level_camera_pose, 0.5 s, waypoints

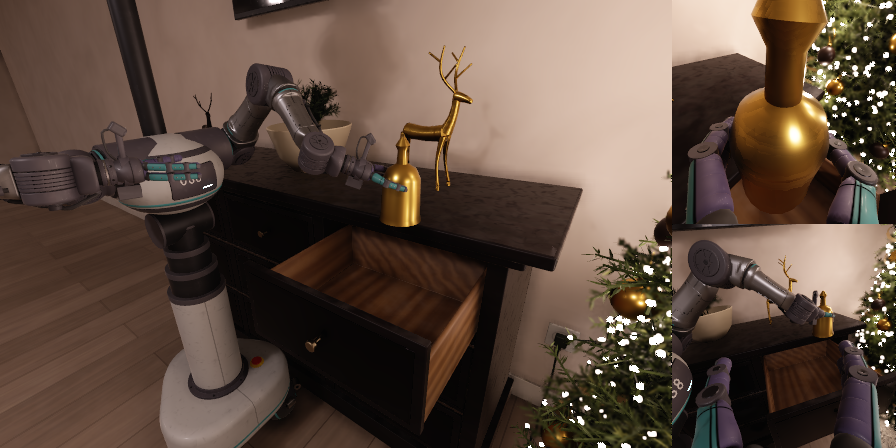R -249 117 530, 78 7 62, 61 5 -79, 83, tips 0 -50 96, 8 49 97, -8 49 97. L 115 194 633, 93 37 -1, -2 0 -100, 66, tips 0 36 97, 8 -42 98, -8 -42 98. Camera 1120, -2 40 92, 100 4 0
R438529383578507562561505421083t500500500i500500500m500500500 L529549408593537499498500400066t500500500i500500500m500500500

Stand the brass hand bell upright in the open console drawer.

L522575402592537488487500401051t500467493i500529499m500529499
